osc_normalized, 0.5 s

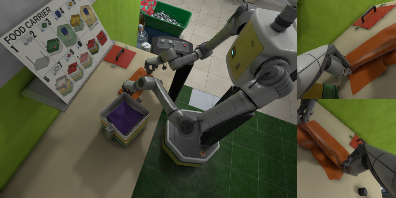R 546 -168 857, 0 0 -100, 97 -23 0, 0, tips 17 40 136, 26 52 135, 6 54 137, -11 51 132. L 661 42 859, 0 0 -100, -90 43 0, 0, tips 16 -38 135, 24 -53 135, 6 -55 136, -11 -51 131. Base. Camera 612 706 1817, -7 -55 -83, -99 -8 14

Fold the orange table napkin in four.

[-0.029, 0.016, 0.003, 0.000, 0.000, 0.000, 1.00, 0.000, 0.000, 0.000, 0.000, 0.000, 0.000, 0.000, 0.000, 0.000, 0.000, 0.000, 0.000, -0.033, 0.017, 0.002, 0.000, 0.000, 0.000, 1.00, 0.000, 0.000, 0.000, 0.000, 0.000, 0.000, 0.000, 0.000, 0.000, 0.000, 0.000, 0.000, 0.000, 0.000, 0.000]
